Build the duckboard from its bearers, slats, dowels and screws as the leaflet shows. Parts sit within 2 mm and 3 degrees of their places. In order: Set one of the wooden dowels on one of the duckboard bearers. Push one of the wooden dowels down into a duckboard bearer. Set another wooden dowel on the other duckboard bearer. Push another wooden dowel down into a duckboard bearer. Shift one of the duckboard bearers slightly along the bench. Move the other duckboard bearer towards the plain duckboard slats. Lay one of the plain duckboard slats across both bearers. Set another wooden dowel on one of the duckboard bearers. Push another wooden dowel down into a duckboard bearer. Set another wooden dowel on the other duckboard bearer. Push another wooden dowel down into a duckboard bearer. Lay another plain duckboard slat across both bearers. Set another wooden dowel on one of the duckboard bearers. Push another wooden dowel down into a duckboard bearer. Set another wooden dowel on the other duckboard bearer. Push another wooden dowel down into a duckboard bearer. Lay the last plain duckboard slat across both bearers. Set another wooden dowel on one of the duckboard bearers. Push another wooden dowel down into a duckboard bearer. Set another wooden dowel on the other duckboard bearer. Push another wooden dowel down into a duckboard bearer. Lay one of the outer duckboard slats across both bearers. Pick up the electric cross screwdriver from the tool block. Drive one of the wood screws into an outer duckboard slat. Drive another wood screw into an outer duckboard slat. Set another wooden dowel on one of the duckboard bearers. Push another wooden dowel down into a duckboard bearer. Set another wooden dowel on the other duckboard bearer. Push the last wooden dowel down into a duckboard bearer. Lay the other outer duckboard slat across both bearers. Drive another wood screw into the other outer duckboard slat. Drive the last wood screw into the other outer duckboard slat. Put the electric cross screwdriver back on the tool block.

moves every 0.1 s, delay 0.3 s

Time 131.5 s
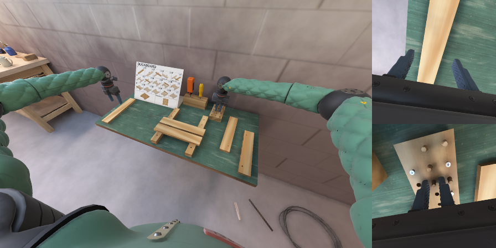C545 R561649432500600499592500461019e637563334 L370639444500600501592500462074e334558323 E511545

hold
R500498499
R500493499
R500486499
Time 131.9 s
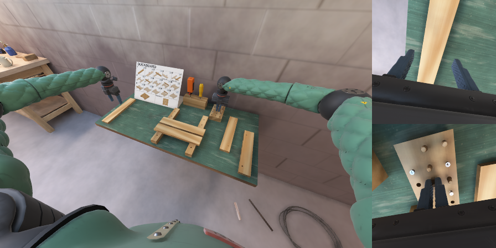C545 R561649432500600500592500461006e637563334 L370639444500600501592500462074e334558323 E511545

R501478499e494491505
R499473498
R490473497
R478477496
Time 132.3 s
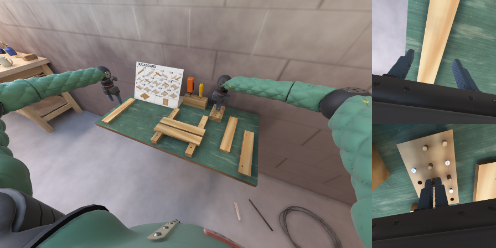C545 R561642432500600500592500461006e637560334 L370638444500600501592500462074e334558323 E511545

R463487493
R451497491
R445502491
R444503491
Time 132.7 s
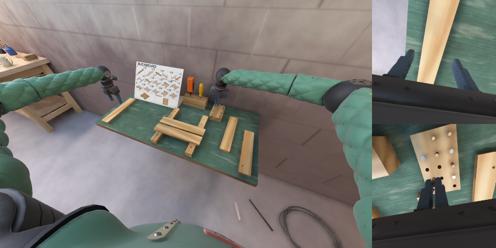C545 R552635431500600500592500461006e634555336 L370638444500600501592500462074e334558323 E511545

R446503491
R447502490
R446502490
R445502490e454506518
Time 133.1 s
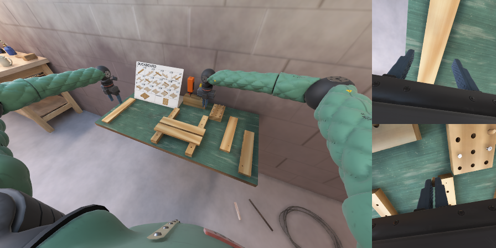C545 R529637427500600500592499461006e622557343 L370638444500600501592500462074e334558323 E511545

R446502491
R446501491
R445502490
R446501491
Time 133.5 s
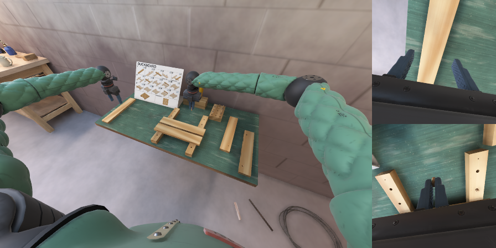C545 R506639424500600500592500461006e606558349 L370639444500600501592500462074e334558323 E511545

R449502491
R458503492
R474505494
R487507497
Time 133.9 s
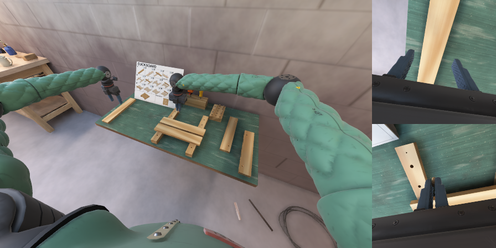C545 R481640420500600500592499461006e589560354 L371639444500600501592500462074e335558323 E511545

R497505499
hold
hold
hold
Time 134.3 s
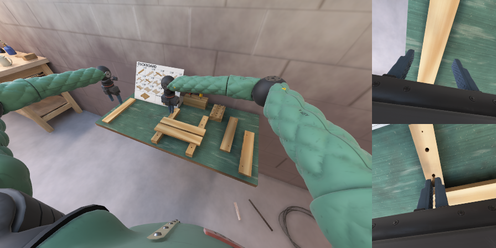C545 R475643419500600500592500461006e583563355 L371639444500600501592500462074e335558323 E511545

hold
R501503498
R501508498
R501510498
R501510499
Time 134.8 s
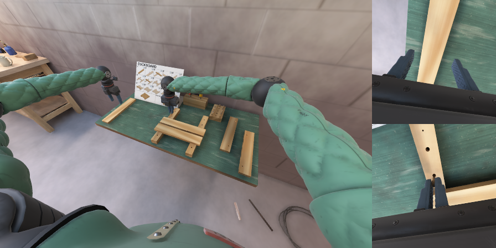C545 R475644419500600500592500461006e583563355 L371639444500600501592500462074e335558323 E511545

R501509499
R500508499
hold
hold
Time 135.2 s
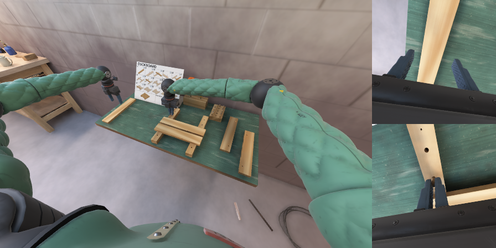C545 R475648419500600500592500461006e582565354 L371639444500600501592500462074e335558323 E511545

hold
R501501498
R501499498500500500510
R501498498500500500509
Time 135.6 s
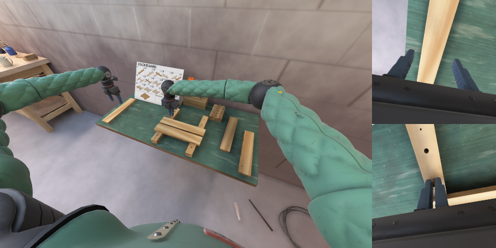C545 R475649420500600500592500461006e582566355 L371639444500600501592500462074e335558324 E511545

hold
hold
R501497499
R501494499
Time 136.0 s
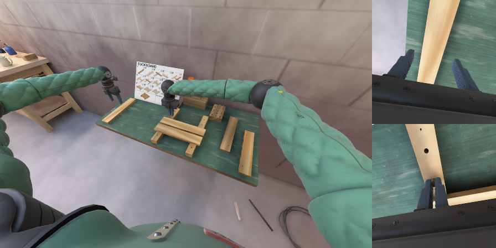C545 R475648419500600500592500461015e582565354 L371639444500600501592500462074e335558323 E511545

R500490499
R500488499
R501489499
R501492499
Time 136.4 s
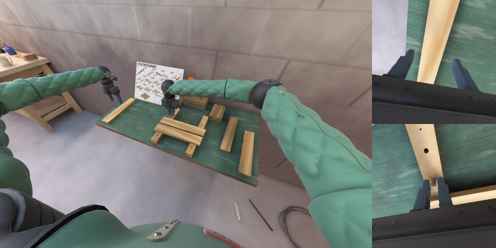C545 R475647419500600500592500461015e582564354 L371639444500600501592500462074e335558323 E511545

hold
hold
R501498499500500500485
hold
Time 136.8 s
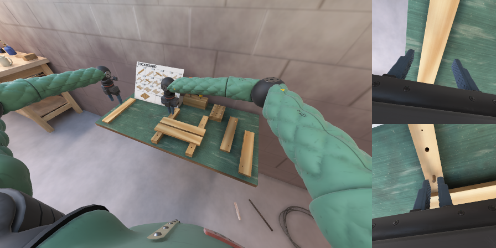C545 R475644419500600500592500461015e583563355 L371639444500600501592500462074e335558323 E511545

hold
hold
R501500499
R501505498
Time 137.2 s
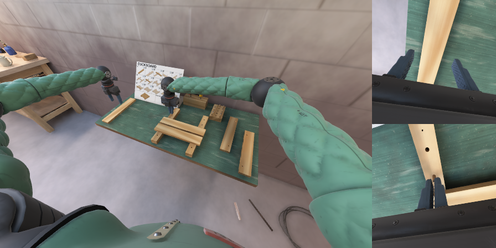C545 R475644419500600500592500461000e583563355 L371639444500600501592500462074e335558323 E511545

R501511498
R502514498
R502518498
R503521498
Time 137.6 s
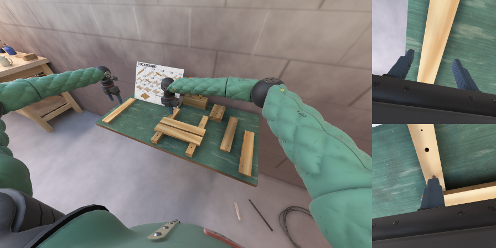C545 R475646419500600500592500461000e582564355 L371639444500600501592500462074e335558323 E511545

R503522498
R503523497
R503523497
R503522497
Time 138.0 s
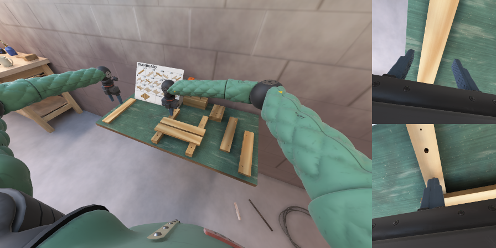C545 R475649420500600501592500461000e582566356 L371639445500600501592500462074e335559325 E511545

hold
hold
R502509498 L501506500
R501498499 L501515500499499500500
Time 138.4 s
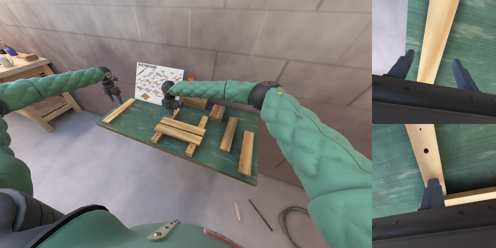C545 R475649421500600501592501461000e582567356 L371639445500600501592500462074e335559326 E511545

R500494499 L501527499
R502491499500500500519 L501533498
R507483498 L501529497
R515477498 L501519497
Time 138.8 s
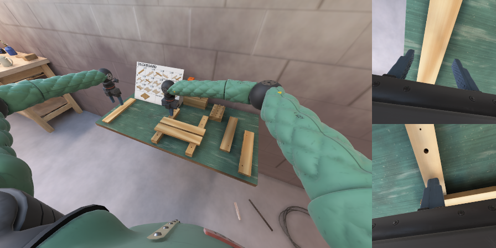C545 R475648420500600500592499461000e582566354 L371646444500600499593499463074e336561325 E511545

R531482500 L501512497
R546491504 L501508498
R554497505 L501503500
R556497505 L501501500500500501460
